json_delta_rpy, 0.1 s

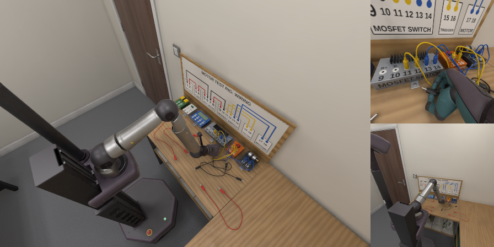R 615 -149 817, 30 39 -87, 80 -60 0, 4, tips 18 33 107, 18 59 108, 6 44 74, -10 40 66, -22 39 59. Base. Camera 174 -523 1862, 33 50 -80, 78 -62 -7

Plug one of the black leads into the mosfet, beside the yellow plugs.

{"arm": {"position": {"x": 0.1, "y": 0.4, "z": 0.4}, "grip": 0.00, "thumb": {"thumb_x": 0.1, "thumb_y": 2.6, "thumb_z": -1.2}, "index": {"index_x": 0.2, "index_y": -2.2, "index_z": -1.2}, "middle": {"middle_x": 0.0, "middle_y": 0.0, "middle_z": -1.0}, "ring": {"ring_x": 0.0, "ring_y": 0.0, "ring_z": -1.0}, "little": {"little_x": 0.0, "little_y": 0.0, "little_z": -1.0}}}
